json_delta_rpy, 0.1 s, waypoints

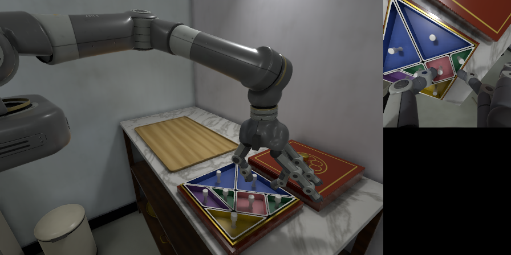R 509 -333 910, 5 -4 -100, 20 -98 5, 44, tips 0 -35 176, 30 122 159, 0 33 178, -30 125 157. Camera 86 -511 1241, 64 67 -38, 70 -71 -5

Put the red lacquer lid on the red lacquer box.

{"arm": {"position": {"x": 146.3, "y": -16.3, "z": -1.0}, "rotation": {"roll": -0.2, "pitch": -4.0, "yaw": 1.8}, "thumb": {"thumb_x": 0.0, "thumb_y": -0.6, "thumb_z": -0.1}, "index": {"index_x": 0.0, "index_y": 2.8, "index_z": -2.6}, "middle": {"middle_x": 0.0, "middle_y": 0.1, "middle_z": -0.1}, "ring": {"ring_x": 0.0, "ring_y": -0.8, "ring_z": 0.8}}}
